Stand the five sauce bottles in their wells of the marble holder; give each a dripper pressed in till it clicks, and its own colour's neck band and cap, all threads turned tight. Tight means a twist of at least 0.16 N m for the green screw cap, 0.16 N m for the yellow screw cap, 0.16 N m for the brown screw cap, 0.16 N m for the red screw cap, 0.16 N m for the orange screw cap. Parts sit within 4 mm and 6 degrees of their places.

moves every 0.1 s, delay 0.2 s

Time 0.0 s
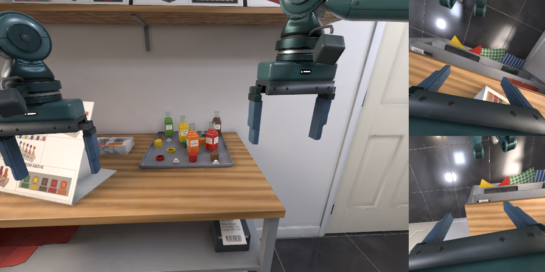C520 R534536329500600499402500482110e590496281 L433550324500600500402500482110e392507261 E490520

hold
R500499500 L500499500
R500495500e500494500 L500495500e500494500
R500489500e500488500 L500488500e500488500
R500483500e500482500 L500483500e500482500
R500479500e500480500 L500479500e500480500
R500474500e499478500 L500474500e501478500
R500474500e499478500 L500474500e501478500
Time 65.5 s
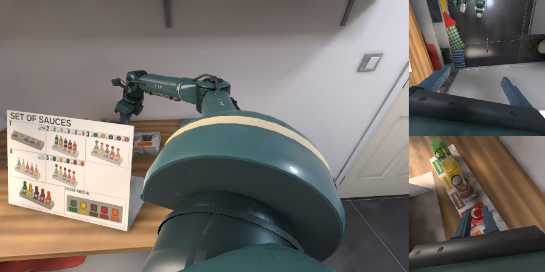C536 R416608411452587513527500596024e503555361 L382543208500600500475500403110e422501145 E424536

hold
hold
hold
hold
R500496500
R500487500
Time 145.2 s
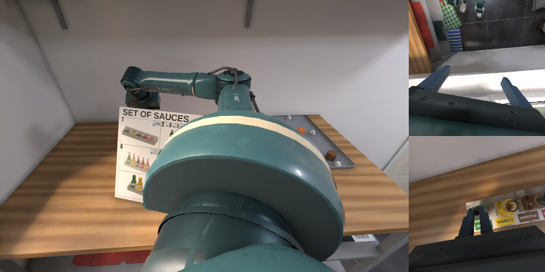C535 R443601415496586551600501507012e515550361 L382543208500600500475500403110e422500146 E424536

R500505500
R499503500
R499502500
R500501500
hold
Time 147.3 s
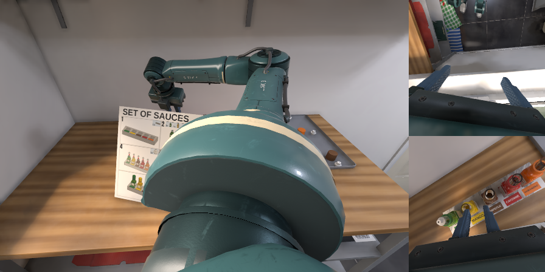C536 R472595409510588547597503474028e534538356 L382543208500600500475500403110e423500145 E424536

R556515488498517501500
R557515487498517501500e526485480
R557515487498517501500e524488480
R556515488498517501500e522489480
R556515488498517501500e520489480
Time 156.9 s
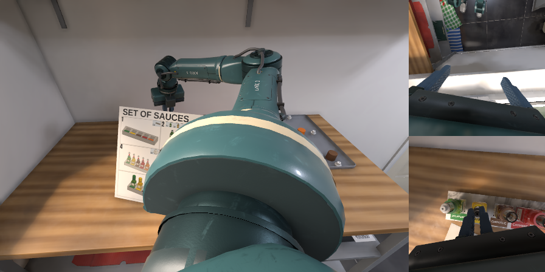C536 R461601416487594532592500540015e531539357 L382543208500600500475500403110e423500145 E424536

R501495500
R501488501501501500500
R504485505504504501500
R509488510507506501500e508498497
R514493514509508501500
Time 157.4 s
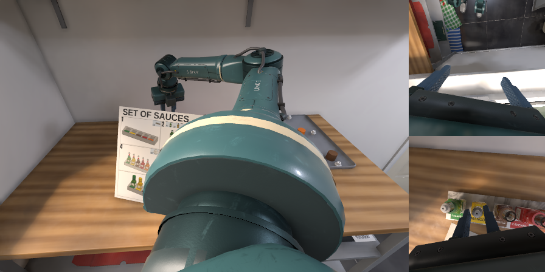C536 R462599416487594532592499540028e531538357 L382543208500600500475500403110e423500145 E424536

R517496517510510502500
R520498519512512502500
R521500520513513502500
R522500521514513502500
R522501521514513502500
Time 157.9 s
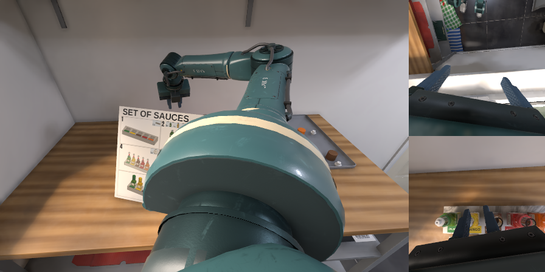C536 R469595423491587549597497525028e536535355 L382543208500600500475500403110e423500145 E424536

R523500521514513502500
R523501520513513502500
R521501518512512502500
R518501515510511502500
R512500510507507501500
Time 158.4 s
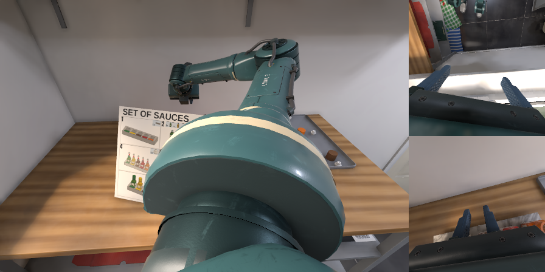C536 R480595434501572569600497501028e537533354 L382543208500600500475500403110e423500145 E424536

R506500505
R501500501501501500500
hold
hold
B498499500
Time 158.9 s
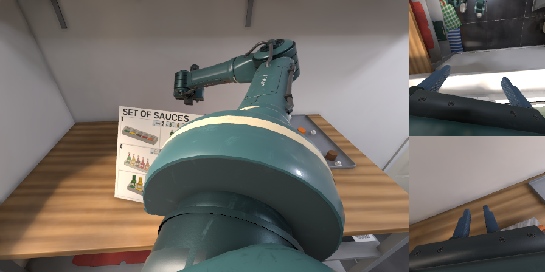C536 R486595439508564576599500490028e537533354 L382543208500600500475500403110e423500145 E424536

B491497500
B482494500
B473491500
B464488500
B455485500
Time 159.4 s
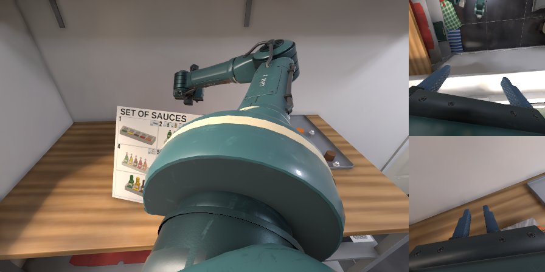C536 R486595439508564576599499489028e538533354 L382543208500600500475500403110e423500145 E424536

B448483500
B442481500
B438479499
B435478499
B432477500
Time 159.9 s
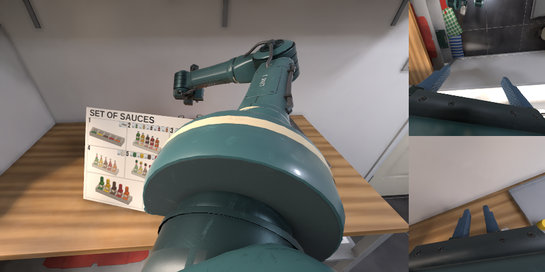C536 R486595439508564576599500489028e537533354 L382543208500600500475500403110e423500145 E424536

B431477500
B432478500
B435479499
B439480500
B443481500
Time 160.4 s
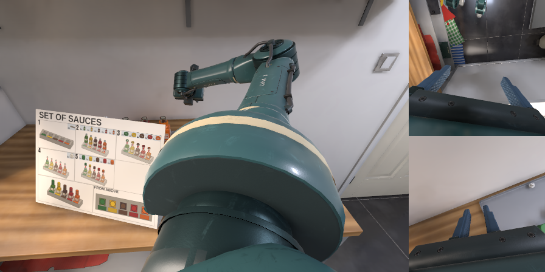C536 R486595439508564576599500489028e537533354 L382543208500600500475500403110e422500145 E424536

B448482500
B455485500
B463488500
B472491500
B481493499
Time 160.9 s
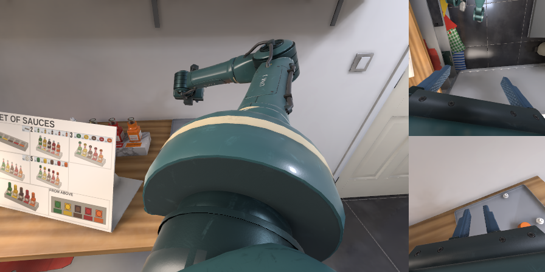C536 R485595439508564576599500490028e536533354 L382543208500600500475500403110e422500145 E424536

B491497500
hold
hold
hold
hold
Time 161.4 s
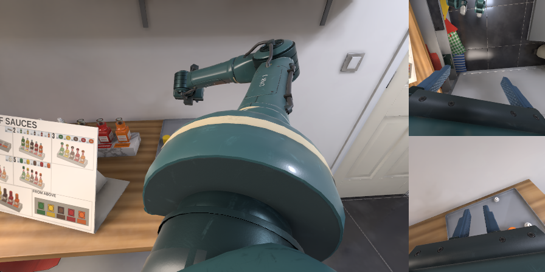C536 R486595439508564576599500490028e537533354 L382543208500600500475500403110e422500145 E424536

hold
hold
hold
hold
R507509506
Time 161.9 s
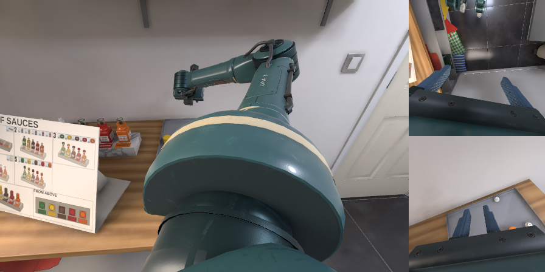C536 R486595439508564576599500490028e537533354 L382543208500600500475500403110e423500145 E424536

R514519512
R520529517
R524534520
R528537523
R528537523
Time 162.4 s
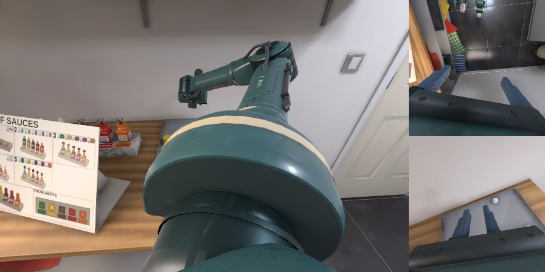C536 R490602443508564576599500489028e536534355 L382543208500600500475500403110e423500145 E424536

R527537522
R526535521
R522529518
R517522514
R509512507
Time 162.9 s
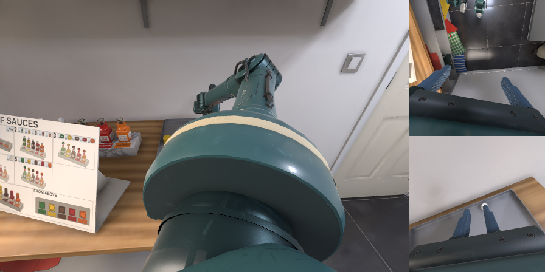C536 R504621455508565576599500489028e529543358 L382543208500600500475500403110e423500145 E424536

R503504502500499500500
hold
R500500500
R500501501500500500492
R500503505
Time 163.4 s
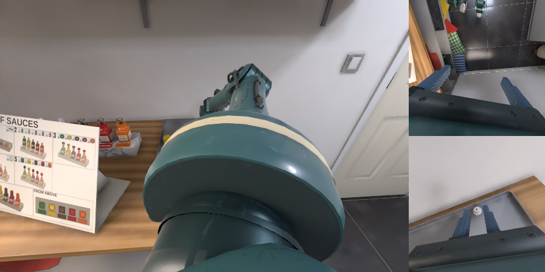C536 R509627458507565576600500490028e525547359 L382543208500600500475500403110e423500145 E424536

R500505509
R499508510
R500510508
R500511505
R500511502
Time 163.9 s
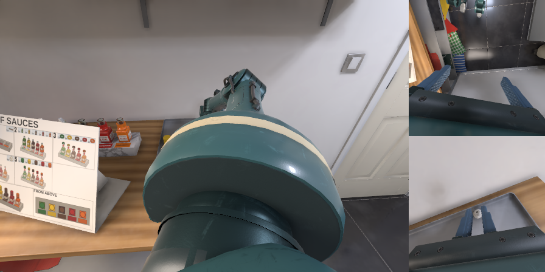C536 R509629461507565576600500490020e522551360 L382543208500600500475500403110e423500145 E424536

hold
R500503500
hold
hold
hold
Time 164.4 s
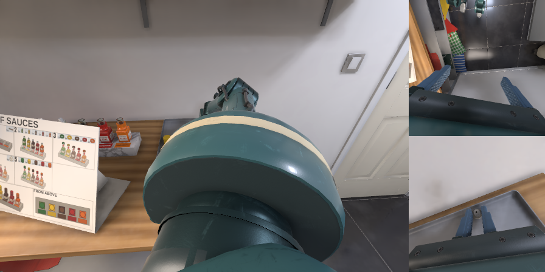C536 R509633463507564576600500490020e519556360 L382543208500600500475500403110e423500145 E424536

R500500500500500500488
hold
hold
hold
hold
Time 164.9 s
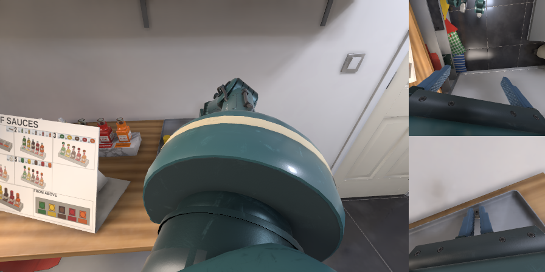C536 R509633463507564576600500490012e519556360 L382543208500600500475500403110e423500145 E424536

hold
R500490500
R498480499
R490475496500497500500
R478477491500494500500
R465479485500491500500
R455480481500490500500
